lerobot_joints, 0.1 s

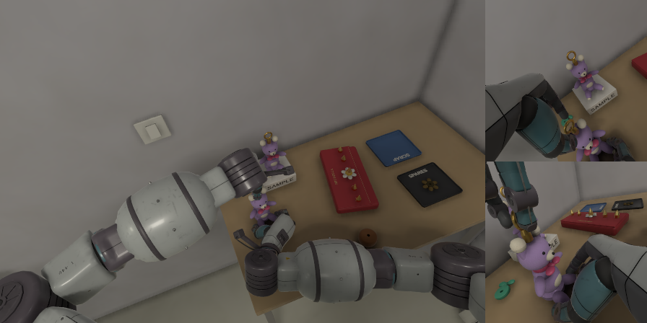R joints 71 -8 -91 94 -7 -108 152, 565 352 18, 55 45 -71, 64 -77 1, 38, tips 23 18 153, 22 99 154, 9 55 79. L joints 86 80 -68 130 49 -78 75, 595 378 167, -1 -2 -100, -93 -36 1, 19, tips 21 -30 154, 23 -86 155, 9 -54 93. Torso joints 485. Base. Camera 128 224 872, 61 22 -76, 15 -98 -16
{"right_j1.pos": 70.8, "right_j2.pos": -8.3, "right_j3.pos": -91.3, "right_j4.pos": 93.6, "right_j5.pos": -7.4, "right_j6.pos": -108.0, "right_j7.pos": 152.4, "right_grip.pos": 32, "right_thumb_x.pos": 23.4, "right_thumb_y.pos": 18.3, "right_thumb_z.pos": 152.8, "right_index_x.pos": 22.0, "right_index_y.pos": 98.9, "right_index_z.pos": 154.5, "right_middle_x.pos": 8.7, "right_middle_y.pos": 55.3, "right_middle_z.pos": 78.6, "left_j1.pos": 85.7, "left_j2.pos": 79.5, "left_j3.pos": -68.4, "left_j4.pos": 130.5, "left_j5.pos": 48.7, "left_j6.pos": -78.1, "left_j7.pos": 75.4, "left_grip.pos": 16, "left_thumb_x.pos": 21.2, "left_thumb_y.pos": -30.4, "left_thumb_z.pos": 153.5, "left_index_x.pos": 22.8, "left_index_y.pos": -86.0, "left_index_z.pos": 155.0, "left_middle_x.pos": 8.9, "left_middle_y.pos": -54.3, "left_middle_z.pos": 92.8, "t1.pos": 484.6, "forward.pos": 0.0, "left.pos": 0.0, "turn_left.pos": 0.0}

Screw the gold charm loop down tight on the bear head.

{"right_j1.pos": 70.7, "right_j2.pos": -8.3, "right_j3.pos": -91.3, "right_j4.pos": 93.6, "right_j5.pos": -7.3, "right_j6.pos": -107.9, "right_j7.pos": 152.4, "right_grip.pos": 20, "right_thumb_x.pos": 24.1, "right_thumb_y.pos": 40.3, "right_thumb_z.pos": 149.1, "right_index_x.pos": 24.1, "right_index_y.pos": 77.4, "right_index_z.pos": 151.5, "right_middle_x.pos": 8.7, "right_middle_y.pos": 55.4, "right_middle_z.pos": 78.6, "left_j1.pos": 85.5, "left_j2.pos": 73.2, "left_j3.pos": -67.4, "left_j4.pos": 130.2, "left_j5.pos": 45.6, "left_j6.pos": -96.6, "left_j7.pos": 94.9, "left_grip.pos": 16, "left_thumb_x.pos": 20.9, "left_thumb_y.pos": -30.1, "left_thumb_z.pos": 153.8, "left_index_x.pos": 22.9, "left_index_y.pos": -86.1, "left_index_z.pos": 154.9, "left_middle_x.pos": 8.9, "left_middle_y.pos": -54.5, "left_middle_z.pos": 92.1, "t1.pos": 484.5, "forward.pos": 0.0, "left.pos": -0.1, "turn_left.pos": 0.0}
